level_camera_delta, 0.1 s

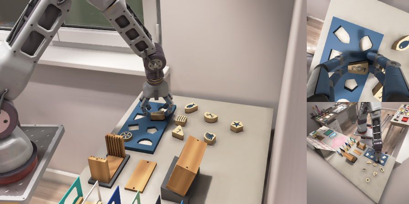R -30 738 1121, 0 97 22, 100 -1 4, 44, tips 18 -30 146, 18 30 146, -18 32 147, -18 -32 147. Base. Camera 785, -3 53 85, 100 6 0

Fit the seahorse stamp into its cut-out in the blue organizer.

R500505500500500500501t500500500i500500500m500491498r500508498 B500500500
